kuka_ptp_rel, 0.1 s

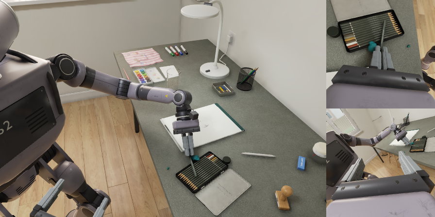R joints 46 28 -25 93 -58 82 -38, 431 -78 251, -24 96 -13, 94 20 -29, 94. L joints 23 47 -11 85 -98 72 -51, 523 344 26, 43 -56 -71, -80 -60 -1, 6. Torso joints 278. Camera 734 -274 737, -36 70 -61, 89 46 0

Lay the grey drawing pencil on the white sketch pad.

L: PTP_REL {A1 0.13, A2 0.70, A3 0.42, A4 0.64, A5 0.28, A6 0.36, A7 0.97}
L: GRIP(0.0)
